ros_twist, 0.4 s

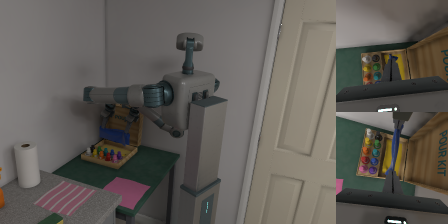R 586 3 218, 39 4 -92, 39 -91 13, 2. L 762 83 217, 39 3 -92, 40 -91 14, 2. Base. Camera -946 1206 1073, 64 -69 -34, -71 -70 6

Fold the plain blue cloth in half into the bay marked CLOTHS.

right_twist: {linear: {x: -0.001, y: 0.003, z: 0.001}, angular: {x: 0.00, y: 0.00, z: 0.00}}
right_gripper: {position: 0.003}
left_twist: {linear: {x: -0.001, y: 0.003, z: 0.000}, angular: {x: 0.00, y: 0.00, z: 0.00}}
left_gripper: {position: 0.003}
cmd_vel: {linear: {x: 0.000, y: 0.000}, angular: {z: -0.001}}
